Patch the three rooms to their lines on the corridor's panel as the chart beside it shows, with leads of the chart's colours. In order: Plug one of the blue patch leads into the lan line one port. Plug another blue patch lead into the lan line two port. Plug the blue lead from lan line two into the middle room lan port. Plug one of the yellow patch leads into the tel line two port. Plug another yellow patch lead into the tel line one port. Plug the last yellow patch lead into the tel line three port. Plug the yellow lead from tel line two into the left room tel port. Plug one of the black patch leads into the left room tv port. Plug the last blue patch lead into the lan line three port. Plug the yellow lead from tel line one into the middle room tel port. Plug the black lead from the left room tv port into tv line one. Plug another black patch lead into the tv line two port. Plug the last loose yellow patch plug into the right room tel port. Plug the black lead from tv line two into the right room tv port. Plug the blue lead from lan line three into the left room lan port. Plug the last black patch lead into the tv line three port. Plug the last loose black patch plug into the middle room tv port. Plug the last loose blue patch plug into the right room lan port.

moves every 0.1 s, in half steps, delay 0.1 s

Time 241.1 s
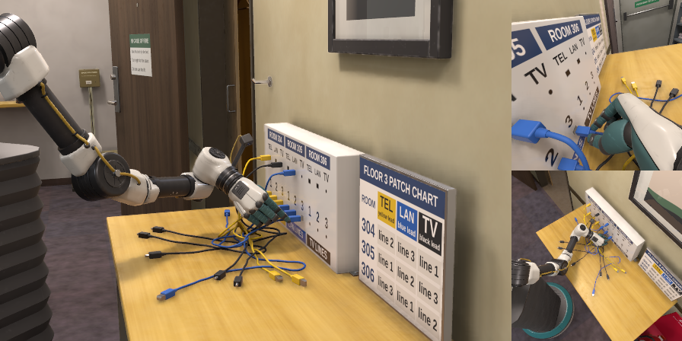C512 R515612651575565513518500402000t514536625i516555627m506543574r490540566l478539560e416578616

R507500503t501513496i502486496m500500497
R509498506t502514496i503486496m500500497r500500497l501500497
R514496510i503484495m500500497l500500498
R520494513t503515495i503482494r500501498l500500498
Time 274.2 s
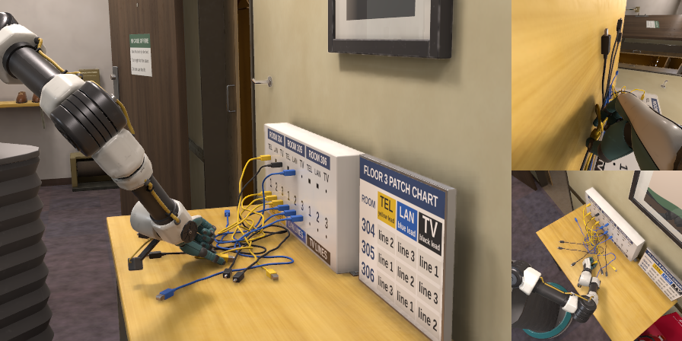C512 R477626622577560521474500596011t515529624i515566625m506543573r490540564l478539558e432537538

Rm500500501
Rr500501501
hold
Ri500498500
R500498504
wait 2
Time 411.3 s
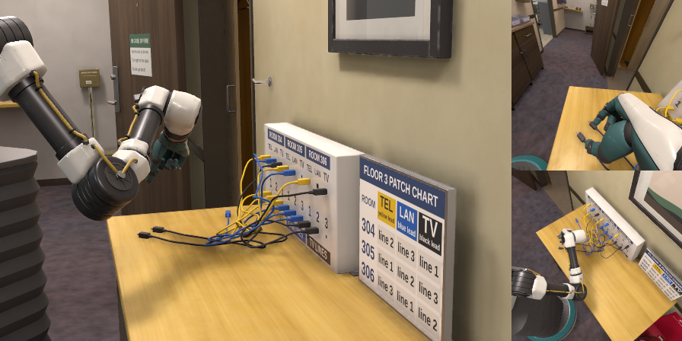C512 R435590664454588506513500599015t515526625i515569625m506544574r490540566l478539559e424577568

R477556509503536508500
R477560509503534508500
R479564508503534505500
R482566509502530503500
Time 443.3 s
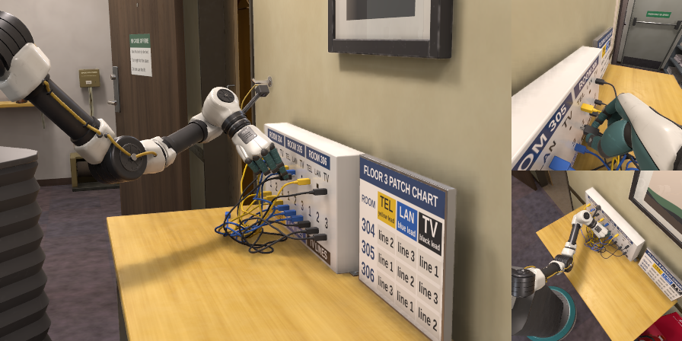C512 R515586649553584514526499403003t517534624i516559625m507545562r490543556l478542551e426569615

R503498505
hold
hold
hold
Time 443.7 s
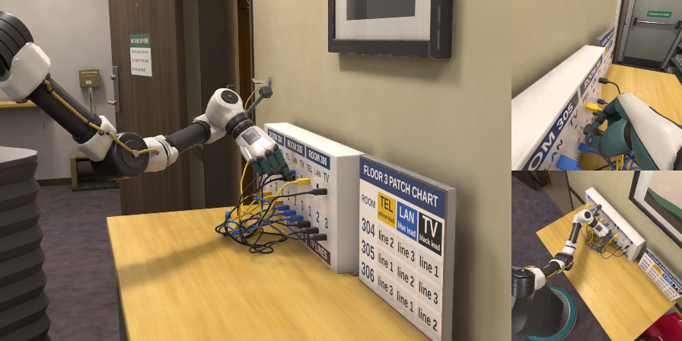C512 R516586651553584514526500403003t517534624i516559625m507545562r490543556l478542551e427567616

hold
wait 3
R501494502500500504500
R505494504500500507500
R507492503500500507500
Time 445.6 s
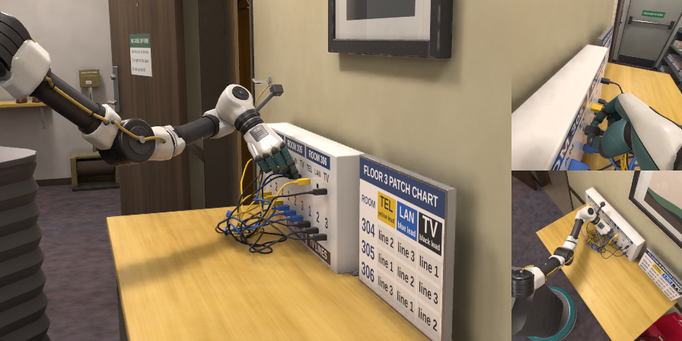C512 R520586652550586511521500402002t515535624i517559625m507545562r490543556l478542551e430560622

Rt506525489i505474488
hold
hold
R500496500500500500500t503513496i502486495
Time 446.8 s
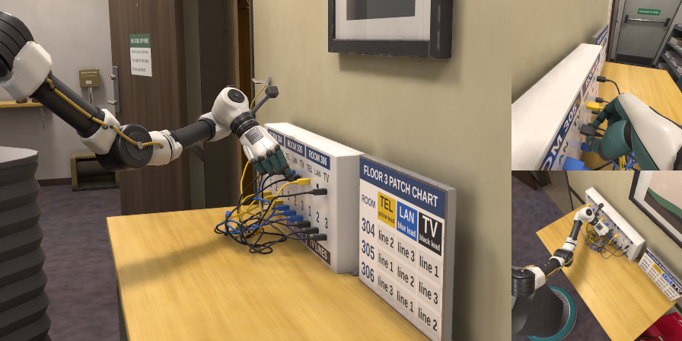C512 R517587651553584510518501402008t515531624i516562625m507545563r490543557l478541551e428564620

Rm499499504l500499503
R497496499m500500502r500497504l500500502
Ri499500500m500500502r500498504
Rr500499505
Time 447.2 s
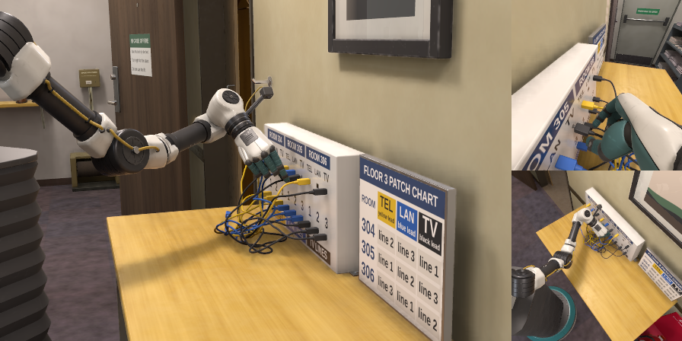C512 R515587651554584510518501402008t515530624i516564625m506543569r490541561l478539556e427565619

R497498499t500504500i500497500m500501505l501499503
R499502503497500499500
R499502503t500504500i501496500
R499500503t500504500i501496500
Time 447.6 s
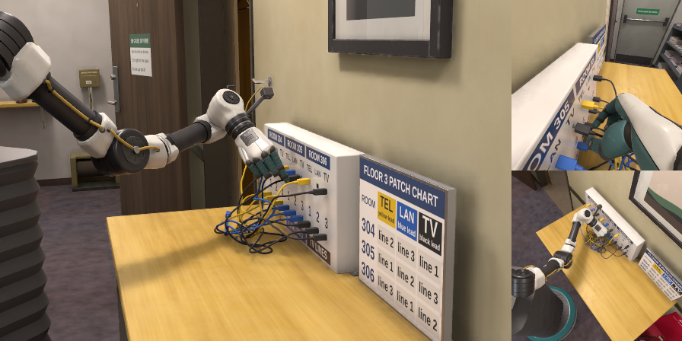C512 R515587651554584510518500402005t515532624i515562625m506544574r490540566l479539559e427565619

Rt500504500i500496500
Rt500504500i500496500
R500494500t500505498i500495498r500500499
R502490499t501513495i502487495m500500497r500500497l500500498
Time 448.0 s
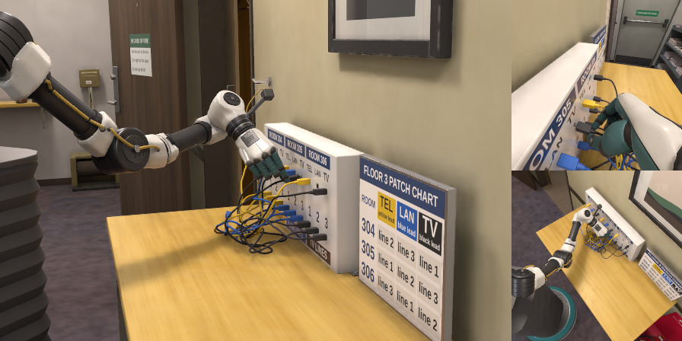C512 R515588651554584509518500402000t515536625i516558626m506544574r490540566l479539560e427565620

R506488501t502515494i503485494l501500497
R510488505t503518493i503482492m500500497r500500497
R515492509t504520492i504479491m500500497r500500497l501500497
R521494511t504522490i505476488m500500497r500500497
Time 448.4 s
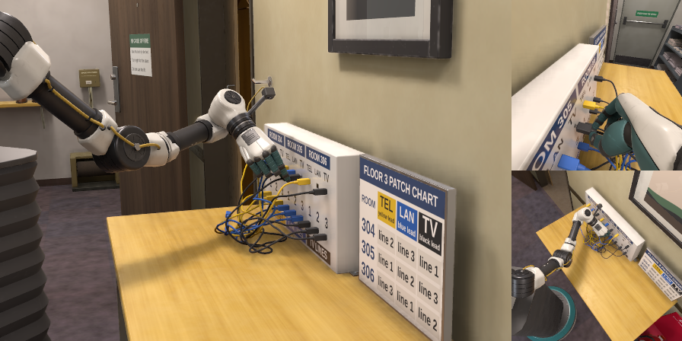C512 R516587651553584508517499401000t514540623i516557625m507544571r490540563l480539557e428563621

R523494511t505525488i506472486m500500497r500500497l500500497
R520496509t505528485i506469483m500500497r500500497
R516496511t506529485i507467482m500500497l500501498
Rm500500497r499501498l500501498
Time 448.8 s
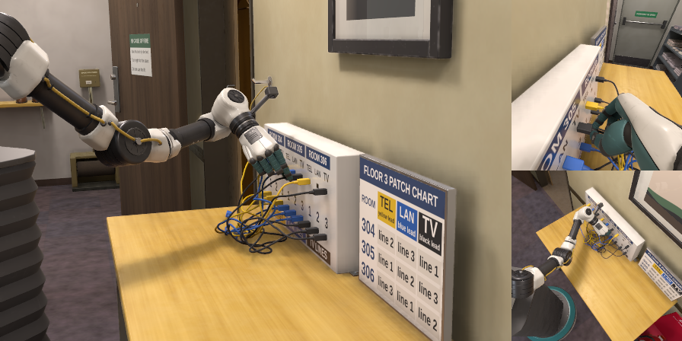C512 R517587652553585508517499401000t513542622i516557625m507544568r491540560l479539554e429561622

Rm500500497
hold
Ri507466481m500501498r500501499l500501499
R515496509i507466482
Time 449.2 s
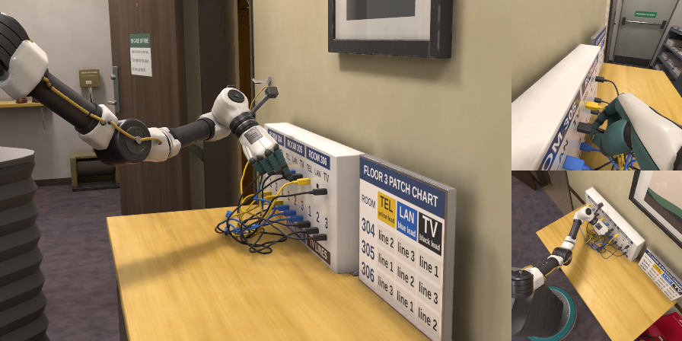C512 R517587652553585508516499401000t513542622i516558625m507545564r490541558l479540552e429561623

R508496505502498499500t505519491i505476488m500500501r500500501l500500501
R501496502500500500500t503499499i501495497m500498504l501499503
R500496500t502485502i500509500m500499506r500499506l501499507
R498492501t502483502i499511501l500499506
R492476503t502483502i499512501
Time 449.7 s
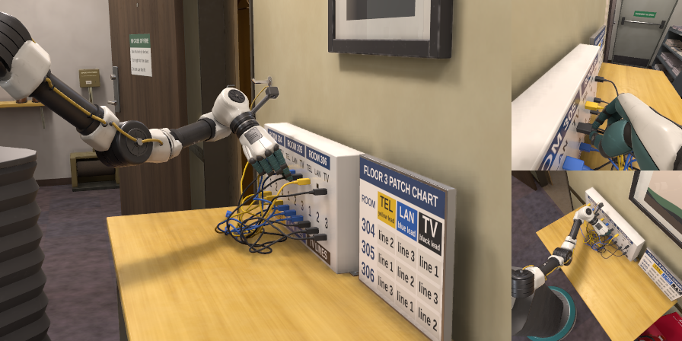C512 R517587652552585507516499401000t514538622i516559624m507544567r490540560l479539555e429562622

R482460502t500493501m499500502r500500502l500500502
R470440505499496498500t500499500i500501500m499500502r500500502
R462430511499488498500i500498500m500500502r500500502
R456434525500478500500m500500502
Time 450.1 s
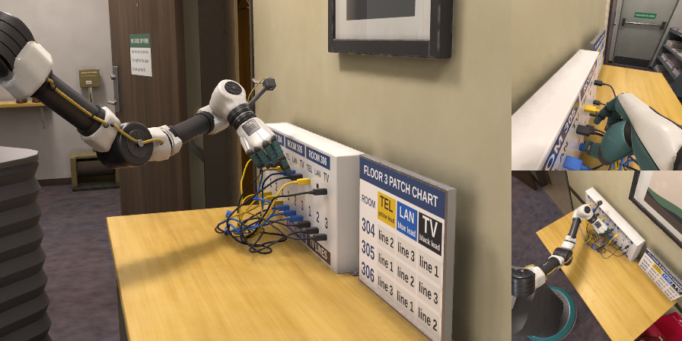C512 R515580653553584508517499401018t515524624i515570625m506544571r490540564l479539559e428562622

R454446533500468500500t500501500m500500502r500500501
R454462540500464500500m500500502
R455474545500462500500m500500502
R457486545500464500500
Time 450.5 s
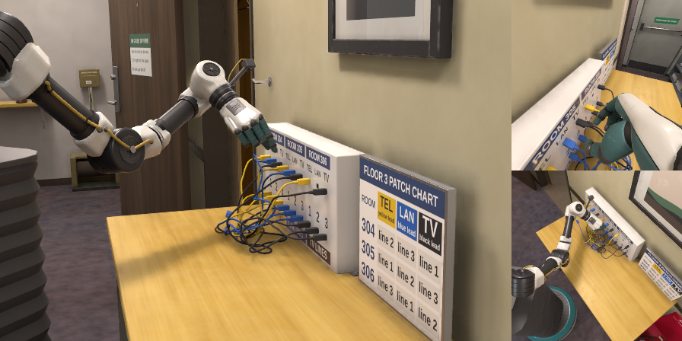C512 R506569659550584519536499407016t515525624i515569625m506544573r490540566l479539560e423565623

R460494546500464500500
R461500548500462500500
R462504549502462499500
R464510548502462499500
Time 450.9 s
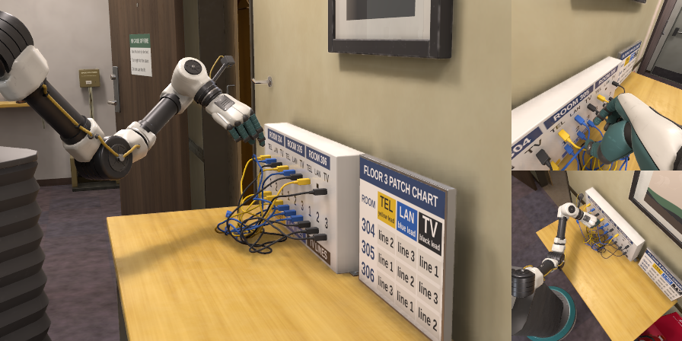C512 R498568670543585531560499420016t515525624i515568625m506544574r490540566l479539560e415569624

R465514550502464499500
R466520552500464500500
R464524553500462500500
R466526552500462500500
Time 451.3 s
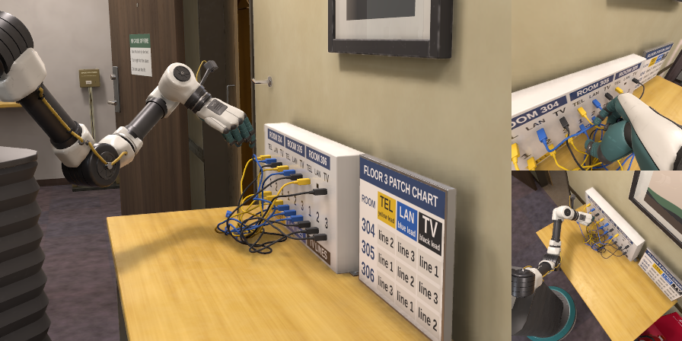C512 R491572680534584541578499438016t515525624i515568625m506544574r490540566l479539560e409573624

R469530552502462499500
R470536554503464501500
R470542554501462502500
R470548554500462500500
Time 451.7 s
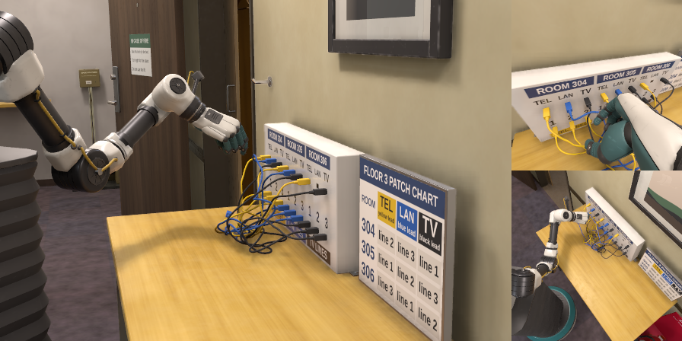C512 R484579692522584549592499461016t515525624i515568625m506544574r490540566l479539560e403575623

R473552555502462499500
R474562554502464499500
R477570554500464500500
R480580552500466500500
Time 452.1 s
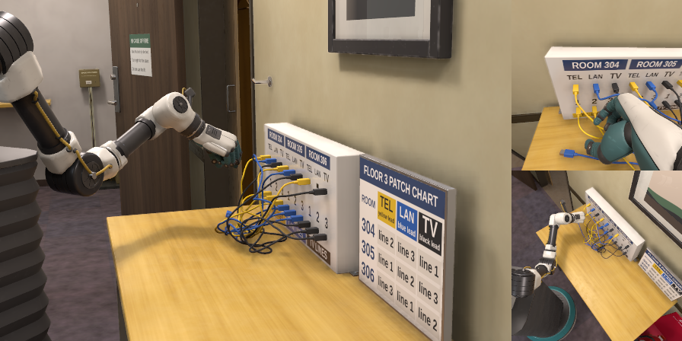C512 R478590703508584553599499486016t515525624i515568625m506544574r490540566l479539560e401577622

R485584547501470502500
R491580534501482502500
R498570523
R501552513
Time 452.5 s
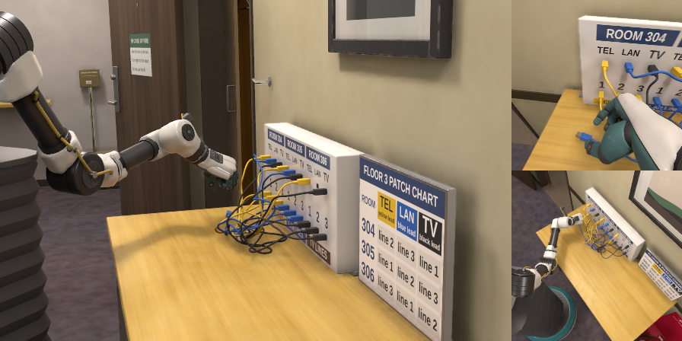C512 R475608713496584554600500507016t515525624i515568625m506544574r490540566l479539560e401576623

R501538506
R499518503
R499506498
hold
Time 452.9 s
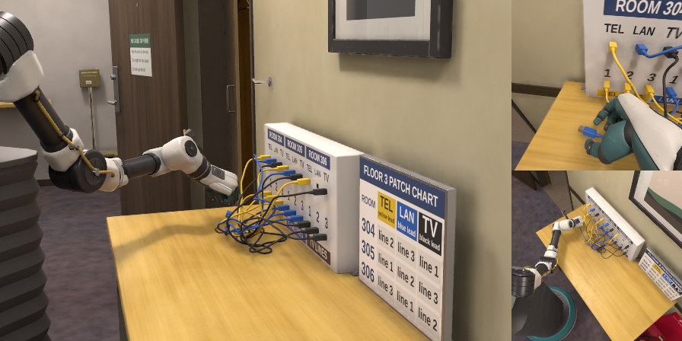C512 R475617715496584554600501507016t515525624i515568625m506544574r490540566l479539560e402575624

hold
R497496499
R498498501
R503506505
R508514509501502497500
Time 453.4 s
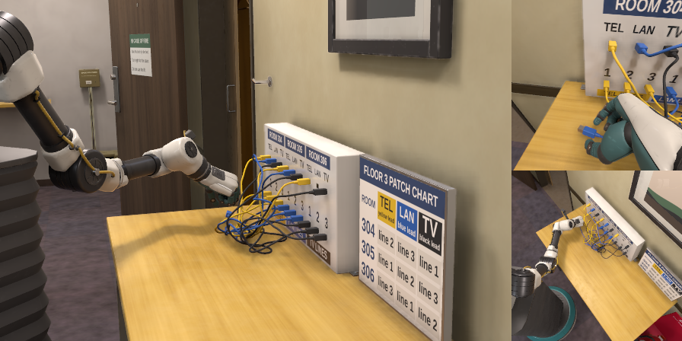C512 R475617715496584554600500506016t515525624i515568625m506544574r490540566l479539560e402575624

R511522510502504499500
R510526508502504499500
R506524506
R498520501
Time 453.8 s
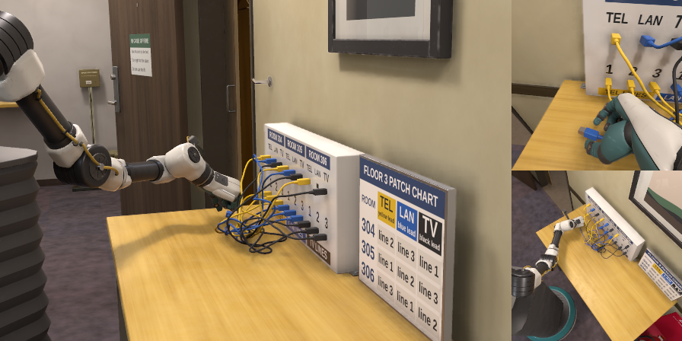C512 R478623717498584555600500504016t515525624i515568625m506544574r490540566l479539560e405572627

R497514499
R497508499
R499502498
hold
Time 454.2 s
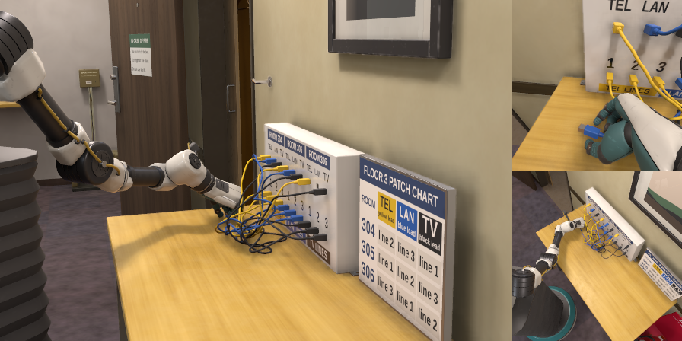C512 R478625717498584555600499504016t516525624i515568625m506544574r490540566l479539560e405571628

Rt499500500
R497500499
hold
Rt499511500i501489500
hold
Rt499503499i500497499
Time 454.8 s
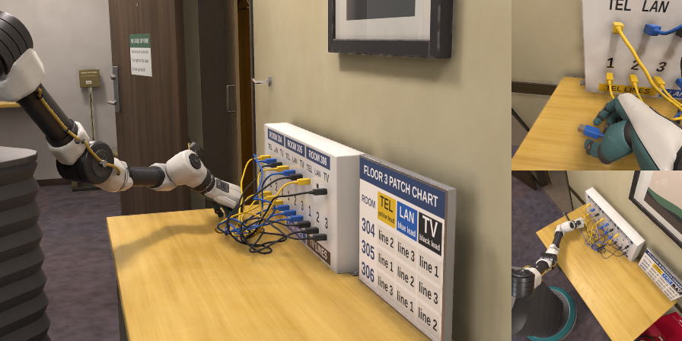C512 R478625717498584555600500504014t516526625i515566626m506544574r490540566l479539560e406571628

Rt499512496i501489496m500500498r500500498l500500499
Rt501523492i504479492m500500497r500500497l501500497
Rt502529489i505473489m500500497r500500497
R496494498m500500497r500500497l501501497
